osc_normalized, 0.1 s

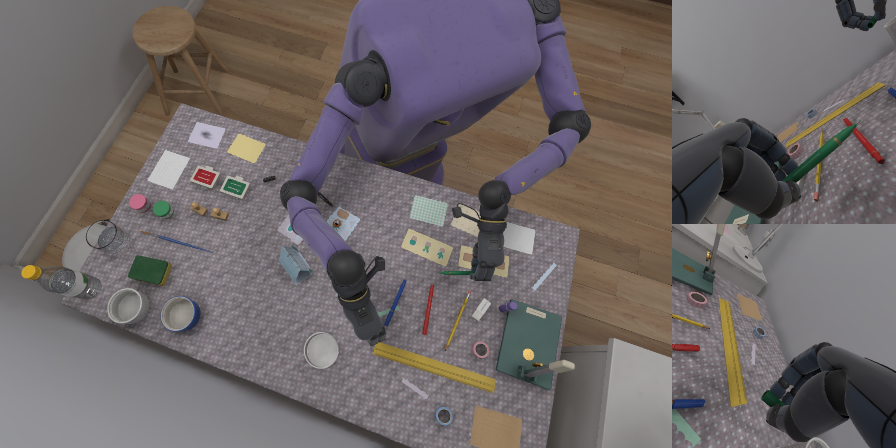R 646 -480 141, 8 -6 -99, 100 0 8, 6, tips 17 29 106, 26 50 106, 7 50 106. L 639 -166 82, 34 -19 -92, -84 37 -39, 5, tips 17 -29 105, 26 -50 107, 7 -50 107. Camera 672 -564 1008, -31 13 -94, 42 91 -1

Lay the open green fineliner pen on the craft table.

[-0.002, -0.141, -0.001, 0.006, -0.014, 0.000, 1.00, 0.000, 0.000, 0.000, 0.000, 0.000, 0.000, 0.000, 0.000, 0.000, -0.004, -0.026, -0.017, 0.031, 0.033, -0.094, 1.00, 0.000, 0.000, 0.000, 0.000, 0.000, 0.000, 0.000, 0.000, 0.000]
